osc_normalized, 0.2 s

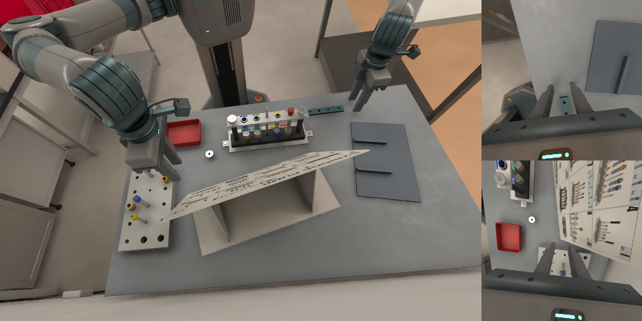R 707 -287 190, 0 -1 -100, 97 -25 1, 34. L 591 329 27, 0 0 -100, 97 -25 0, 42. Camera 992 -161 659, -47 6 -88, 32 94 -10

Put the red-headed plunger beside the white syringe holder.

[-0.079, 0.291, 0.014, 0.000, 0.000, 0.000, 0.46, 0.000, 0.000, 0.000, 0.000, 0.000, 0.000, 0.34]
